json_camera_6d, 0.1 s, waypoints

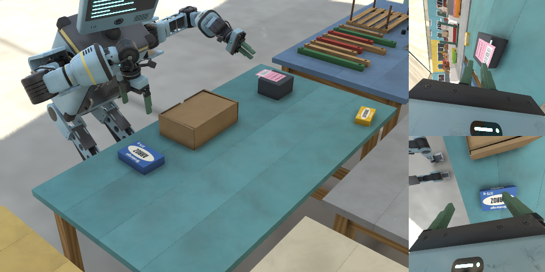R -239 -110 1671, 6 80 60, 77 35 -53, 109. L 209 -366 2109, 70 65 -31, -27 64 72, 18. Base. Camera 990, -1 -84 -54
{"right": {"position": [-0.239, -0.110, 1.671], "rotation": [0.633, -0.498, 0.593, 0.772, 0.345, -0.533], "gripper": 0.109}, "left": {"position": [0.209, -0.366, 2.109], "rotation": [-0.663, 0.415, -0.623, -0.273, 0.641, 0.718], "gripper": 0.018}, "base": [0.000, 0.000, 0.000]}

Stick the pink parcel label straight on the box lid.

{"right": {"position": [-0.238, -0.110, 1.671], "rotation": [0.633, -0.498, 0.593, 0.772, 0.348, -0.532], "gripper": 0.069}, "left": {"position": [0.214, -0.355, 2.111], "rotation": [-0.663, 0.413, -0.624, -0.274, 0.642, 0.716], "gripper": 0.040}, "base": [0.000, 0.000, 0.000]}
